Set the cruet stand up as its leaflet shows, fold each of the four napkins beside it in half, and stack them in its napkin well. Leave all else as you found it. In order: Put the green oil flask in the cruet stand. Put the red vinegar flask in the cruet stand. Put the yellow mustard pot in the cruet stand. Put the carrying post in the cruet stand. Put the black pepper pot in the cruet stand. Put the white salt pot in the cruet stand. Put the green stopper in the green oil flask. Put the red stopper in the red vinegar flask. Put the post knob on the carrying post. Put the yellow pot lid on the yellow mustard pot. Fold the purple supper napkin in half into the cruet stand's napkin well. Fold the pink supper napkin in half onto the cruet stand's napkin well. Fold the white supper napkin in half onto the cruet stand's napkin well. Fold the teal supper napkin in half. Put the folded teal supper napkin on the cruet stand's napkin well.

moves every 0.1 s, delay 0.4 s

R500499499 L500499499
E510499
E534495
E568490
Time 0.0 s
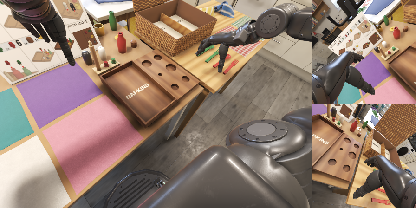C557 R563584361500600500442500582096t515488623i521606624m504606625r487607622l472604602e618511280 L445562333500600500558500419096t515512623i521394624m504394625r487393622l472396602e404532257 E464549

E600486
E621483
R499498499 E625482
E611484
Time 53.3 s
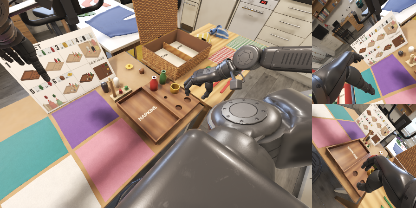C553 R544606346500600500408501540047t515515625i524578626m506577626r490540566l479539560e614525285 L416566332500600500572500430096t515512623i521394624m504394625r487393622l472396602e402555253 E454552

R454495512500505501500m500501500
R454496512500504501500
R454496512501504501500
R454495512501504500500
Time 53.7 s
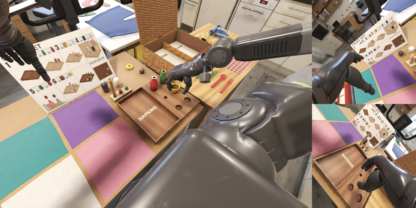C553 R525605351501600500410501544044t515518625i523577626m506577625r490540566l479539559e606518306 L416566332500600499572500430096t515512623i521394624m504394625r487393622l472396602e403555253 E454552

R455495512500504500500
R455495512500504500500
R454496512501504500500
R454495511501504500500e455562529
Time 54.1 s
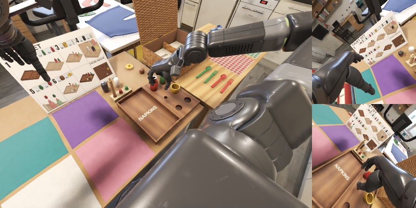C553 R506603356500600500413500549045t515516625i524577626m506577625r490540566l478539559e600528323 L416566332500600499572500430096t515512623i521394624m504394625r487393622l472396602e403555253 E454552

R454496511500503500500
R454495511500503500500
R454497510501503500500
R455498511501504500500
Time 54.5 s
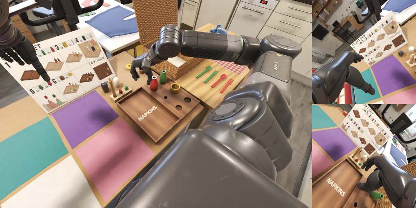C553 R487602362500600500416500554045t515516625i524577626m506577625r490540566l478539559e588556339 L416566332500600499572500430096t515512623i521394624m504394625r487393622l472396602e403555253 E454552

R455500511501504500500
R456503511501504500500
R459507510501503501500
R473519507501502501500
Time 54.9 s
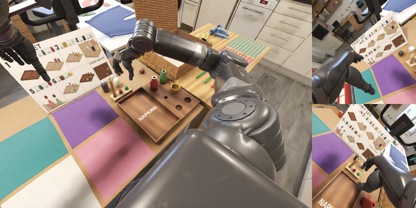C553 R466600368500600499419501558045t515516625i524577626m506577625r490540566l478539559e560576349 L416566332500600499572500430096t515512623i521394624m504394625r487393622l472396602e403555253 E454552

R486530503
R496537500
R500536499
R501530498
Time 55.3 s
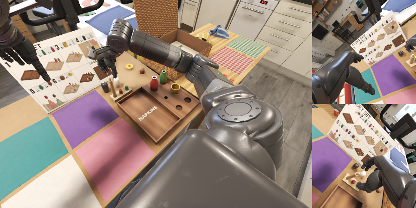C553 R450603372500600500421500562045t515516625i524577626m506577625r490540566l478539559e546580350 L417566332500600499572499430096t515512623i521394624m504394625r487393622l472396602e403555253 E454552

R500523498
R500511498
hold
hold
